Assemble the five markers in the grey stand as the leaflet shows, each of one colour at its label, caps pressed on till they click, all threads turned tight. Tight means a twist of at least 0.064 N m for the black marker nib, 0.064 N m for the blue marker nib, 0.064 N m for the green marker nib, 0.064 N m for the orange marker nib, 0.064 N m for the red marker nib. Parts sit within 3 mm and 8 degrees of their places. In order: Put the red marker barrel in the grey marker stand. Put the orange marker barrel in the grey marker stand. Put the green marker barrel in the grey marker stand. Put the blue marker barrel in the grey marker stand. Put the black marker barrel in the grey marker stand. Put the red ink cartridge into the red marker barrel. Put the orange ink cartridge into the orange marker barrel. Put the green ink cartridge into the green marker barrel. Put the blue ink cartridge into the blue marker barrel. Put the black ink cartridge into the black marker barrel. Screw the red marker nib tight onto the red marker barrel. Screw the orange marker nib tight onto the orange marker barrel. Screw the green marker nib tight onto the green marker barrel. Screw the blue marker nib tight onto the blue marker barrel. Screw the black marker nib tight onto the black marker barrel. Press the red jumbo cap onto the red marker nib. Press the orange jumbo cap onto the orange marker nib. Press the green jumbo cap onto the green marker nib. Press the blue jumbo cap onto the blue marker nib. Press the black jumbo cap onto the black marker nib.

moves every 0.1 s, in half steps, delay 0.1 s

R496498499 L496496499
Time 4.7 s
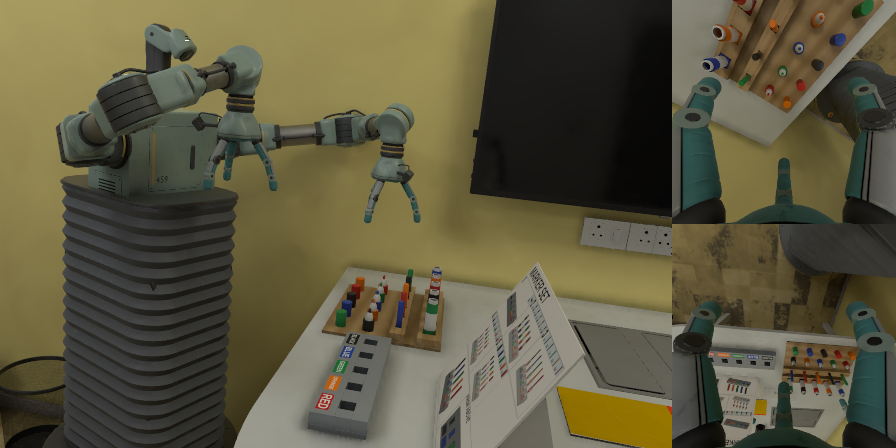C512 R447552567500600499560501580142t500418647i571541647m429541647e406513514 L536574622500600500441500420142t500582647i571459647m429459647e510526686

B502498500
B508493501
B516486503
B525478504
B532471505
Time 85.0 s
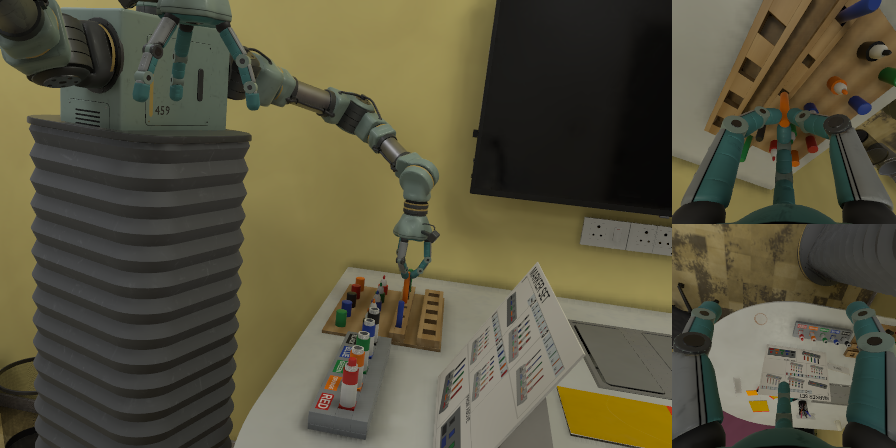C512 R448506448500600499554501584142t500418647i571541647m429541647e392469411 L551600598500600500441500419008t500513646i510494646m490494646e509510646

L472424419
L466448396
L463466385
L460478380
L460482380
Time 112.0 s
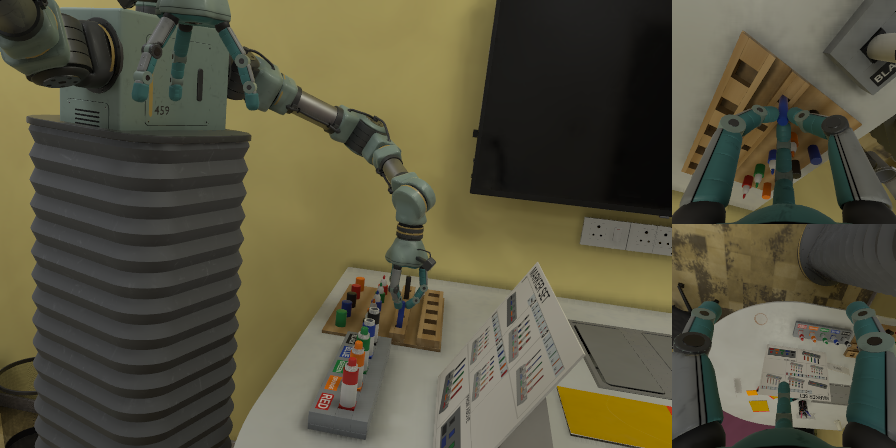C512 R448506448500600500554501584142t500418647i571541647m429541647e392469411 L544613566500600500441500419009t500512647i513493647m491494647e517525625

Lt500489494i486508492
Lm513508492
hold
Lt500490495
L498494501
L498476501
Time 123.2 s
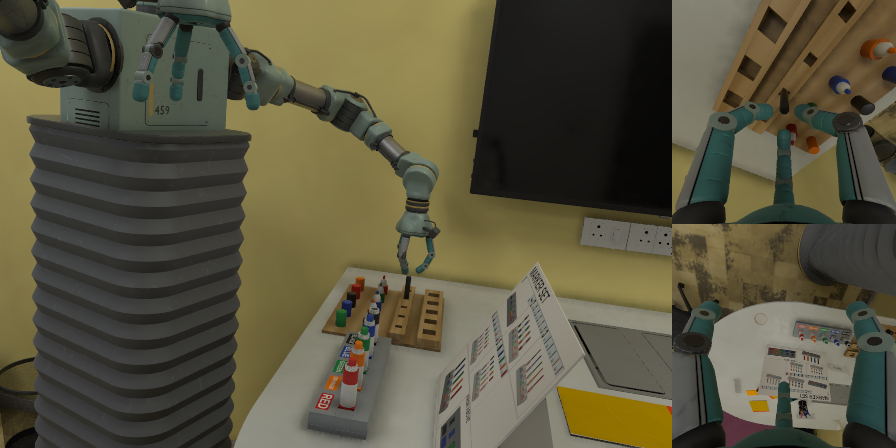C512 R448506448500600499554501584142t500418647i571541647m429541647e392469411 L555606616500600500441500419030t500523647i520489646m480488647e505511650

hold
L498512499t500496500i498501500m503502500
L498526499t500495500i496502500m504502500
L498532499t500495500m504502500
L498526499t500495500i496502500m504502500
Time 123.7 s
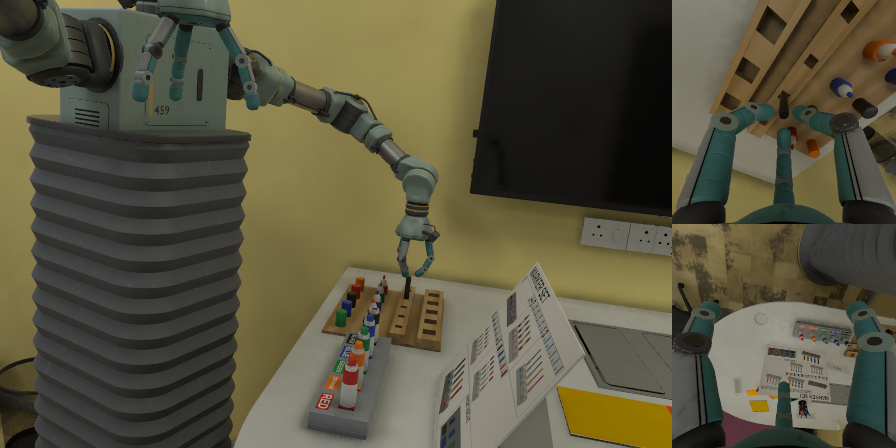C512 R448506448500600499554501584142t500418647i571541647m429541647e392469411 L555610616500600500441500419023t500518647i517490646m483490647e505513649

L498514499t500495500i496502500m504503500
Lt500495500i496502500m504503500
Lt500495500i496502500m504503500
Lt500495500i496502500m505502500
Lt500495500i496502500m505502500
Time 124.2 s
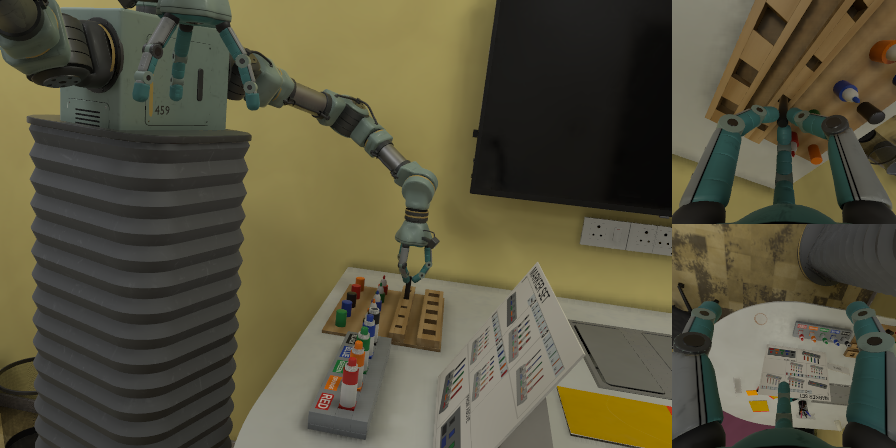C512 R448506448500600499554501584142t500418647i571541647m429541647e392469411 L555613616500600500441500419011t500512647i513492647m487493647e506515648

Lt500497498i497502498m504502498
Lt500494496i491505495m509505494
Lt500490494i486508491m514508491
Lt500490494
hold
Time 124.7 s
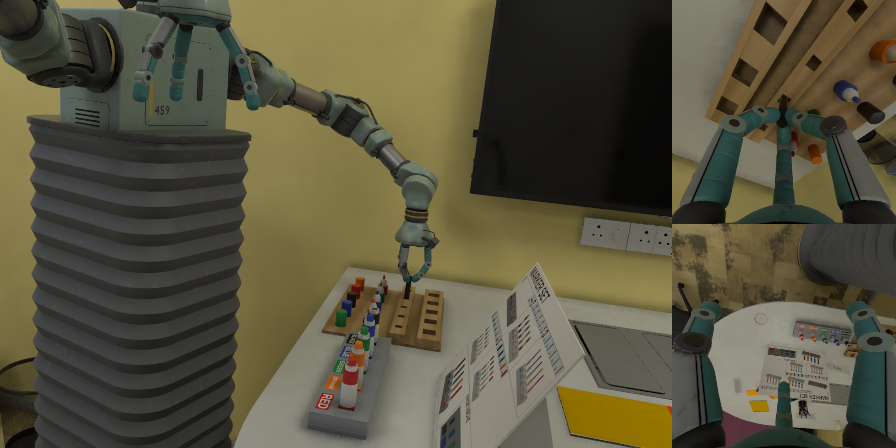C512 R448506448500600499554501584142t500418647i571541647m429541647e392469411 L555613616500600500441500419008t500510646i512493646m489494646e506515648

Lt500491495
hold
hold
L498472499
L497446497
L495416490
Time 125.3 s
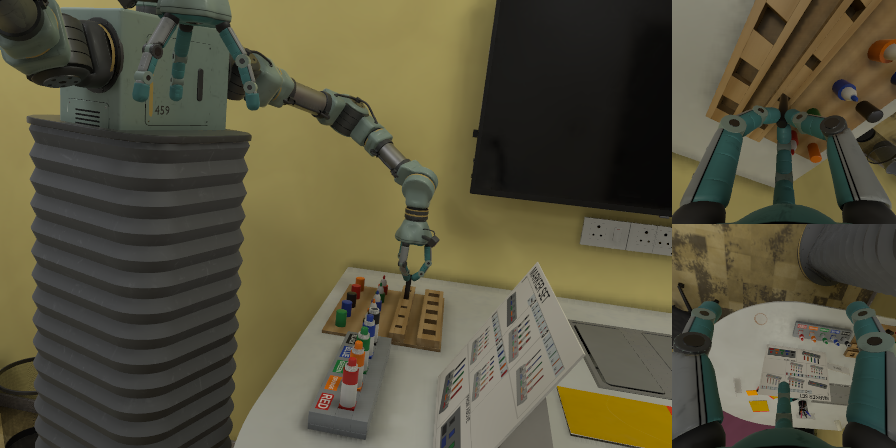C512 R448506448500600499554501584142t500418647i571541647m429541647e392469411 L555609616500600500441500419008t500510646i512493646m489494646e505512649

L488402476
L478406448
L469422420
L461444397
L458462386
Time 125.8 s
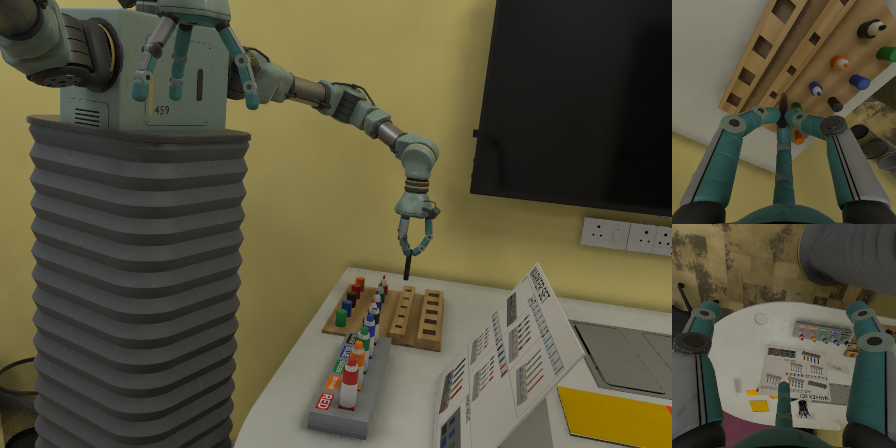C512 R448506448500600499554501584142t500418647i571541647m429541647e392469411 L550590603500600500441501419008t500510646i512493646m489494646e505507651

L456474381
L456478381
L453480382
L453480382
L453482382e546516420
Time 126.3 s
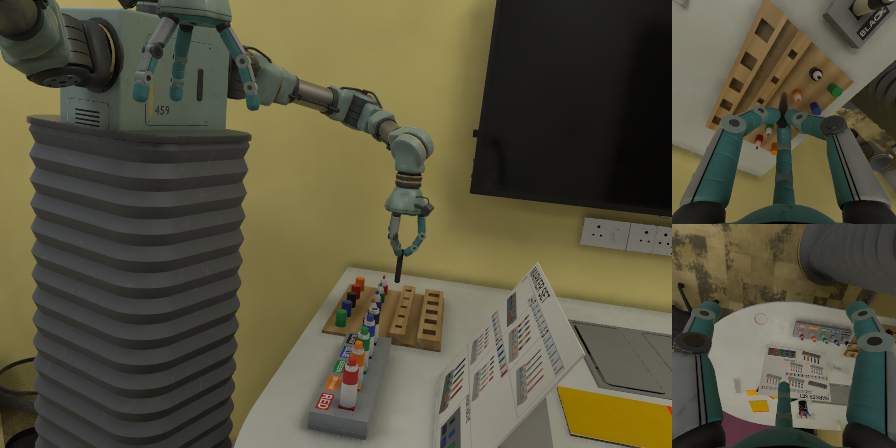C512 R448506448500600499554501584142t500418647i571541647m429541647e392469411 L540586575500600501441501419008t500510646i512493646m489494646e514511639

L454480380
L456482381
L455484383
L457488390
L460496401
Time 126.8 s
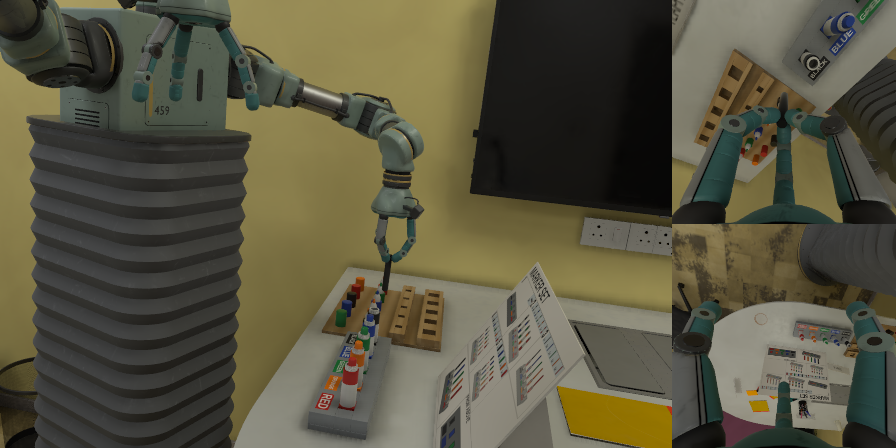C512 R448506448500600499554501584142t500418647i571541647m429541647e392469411 L530582548500600501441501419008t500510646i512493646m489494646e523514617

L470508425
L481518451498500499500
L488516478
hold
hold
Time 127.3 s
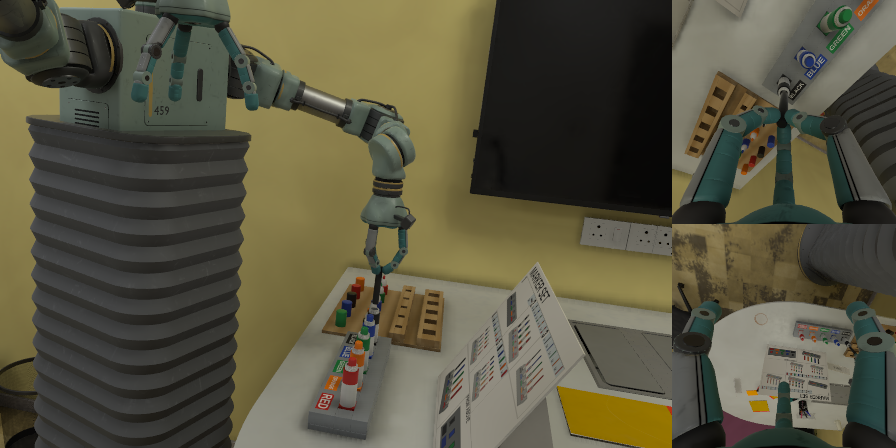C512 R448506448500600500554501584142t500418647i571541647m429541647e392469411 L526585537500600500441500419008t500510646i512493646m489494646e525518607

hold
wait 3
L499498502
hold
L499498504
hold
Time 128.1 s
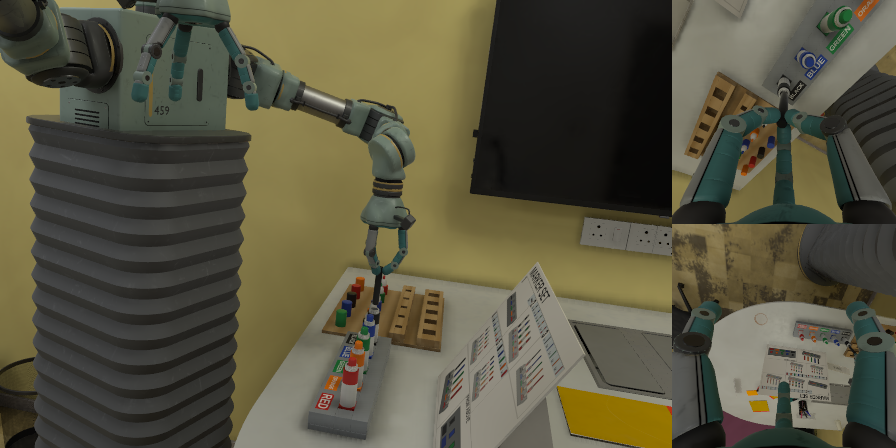C512 R448506448500600500554501584142t500418647i571541647m429541647e392469411 L526585537500600500441500419008t500510646i512493646m489494646e525518607

hold
Lt500492496i486506492m514508491
hold
L498500499502500499500
L495504496507500496500
L495508496509500496500
